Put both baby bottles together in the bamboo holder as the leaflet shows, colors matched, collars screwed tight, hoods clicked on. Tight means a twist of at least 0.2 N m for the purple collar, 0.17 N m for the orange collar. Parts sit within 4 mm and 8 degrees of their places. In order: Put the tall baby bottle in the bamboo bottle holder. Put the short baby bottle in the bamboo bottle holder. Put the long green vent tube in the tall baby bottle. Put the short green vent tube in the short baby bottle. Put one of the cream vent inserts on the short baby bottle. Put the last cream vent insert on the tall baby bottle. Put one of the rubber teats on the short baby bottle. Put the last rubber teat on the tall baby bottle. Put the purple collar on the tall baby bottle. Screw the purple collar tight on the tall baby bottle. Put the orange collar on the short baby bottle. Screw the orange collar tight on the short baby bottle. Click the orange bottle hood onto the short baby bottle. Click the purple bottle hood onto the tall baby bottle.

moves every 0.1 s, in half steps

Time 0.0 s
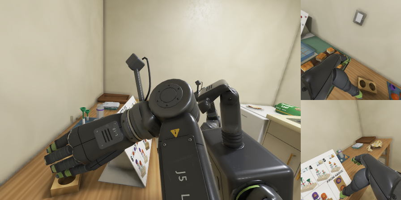C515 R537561460426557466451487586096t515488623i521606624m504606625r487607622l472604602e626597488 L467546321449558564572489568096t515512623i521394624m504394625r487393622l472396602e524566249

R502498499 L502498499
R502494499 L502494499
R504488498e524482490 L504486498e498496505
R506476498501500502500e555460472 L506474498501500502500e499492507
R514460498500500504500e563450470 L507464497e501480508
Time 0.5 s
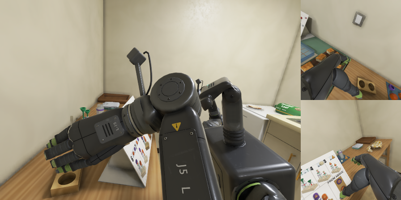C515 R538559460425557466451487586096t515488623i521606624m504606625r487607622l472604602e630593486 L467542321449558564572489568096t515512623i521394624m504394625r487393622l472396602e523565250

R525444498501500506500e543454484 L507460497e504472509
R534426498500500511500e524458496 L504448500e505462511
R539420499500500511500e518458501 L503446501e506460513
R539414499501500513500e516454502 L502440499e506454515
R538414497500500511500e516450502 L501440497e509452511
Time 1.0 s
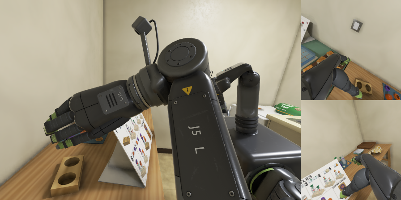C515 R546540460421550466452482586096t515488623i521606624m504606625r487607622l472604602e637582484 L469529321449557564573489568096t515512623i521394624m504394625r487393622l472396602e525556253

R532430497499500509500e515458500 L499452498e510458509
R527436497501500506500e515460500 L497456499e511460506
R521442498501500506500e515464500 L498458501e511462506
R523440499501500506500e515460500 L499456498e511460506
R525436498501500508500e515460500 L499452498e511458506
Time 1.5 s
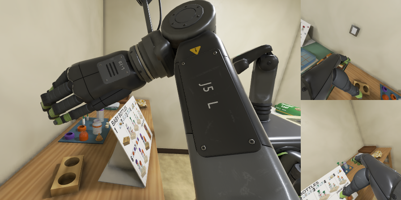C515 R552526459418546466453480586096t515488623i521606624m504606625r487607622l472604602e641572484 L468519321449558564573489568096t515512623i521394624m504394625r487393622l472396602e527546255

R527434497501500508500e516458497 L499452498e511456506
R525434498501500506500e514456498 L497452499e509456507
R523436497499500507500e514454498 L497450499e509456507
R521436498e513454499 L496450500e508454508
R519438498501500506500e511456500 L497452499e508456508
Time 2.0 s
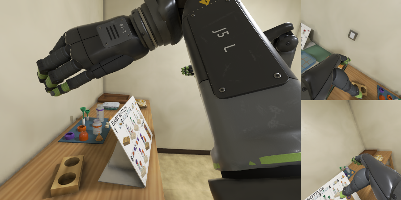C515 R558510459415541466455477586096t515488623i521606624m504606625r487607622l472604602e644561484 L468507321449558564573489568096t515512623i521394624m504394625r487393622l472396602e529535257

R517436499501500506500e509454501 L497452497e506456508
R516438497e509454501 L497452499e506456508
R514440498500500504500e509452501 L496452500e504456509
R513446499e507458501 L495456498e503460507
R510448498500500504500e506460499 L495458498e501462508
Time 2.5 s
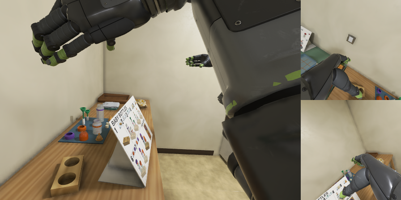C515 R563496459414537466456475586096t515488623i521606624m504606625r487607622l472604602e647550484 L468496321449558564572489568096t515512623i521394624m504394625r487393622l472396602e531524258

R507452497e508462499 L495460498e502464506
R507450497501500502500e506460499 L496458500e501462508
R508448499501500502500e506456499 L495456498e499460509
R508446499e504456500 L497454499e499460509
R506446498501500502500e504456500 L497456497e498462510
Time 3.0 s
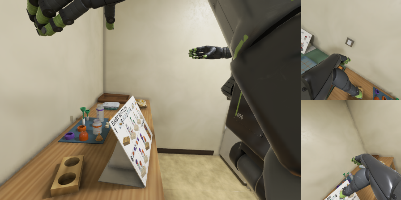C515 R566482459413535466456474586096t515488623i521606624m504606625r487607622l472604602e648540484 L468484321449558564572489568096t515512623i521394624m504394625r487393622l472396602e531515260

R504446498e503452501 L497452497e497460512
R501450497501500502500e504456498 L495456498499500498500e495464513
R499458498e507464495 L496464500e496468511
R499466498e508472492 L496472500e495476509
R499476498e507480495 L497480499e495488509
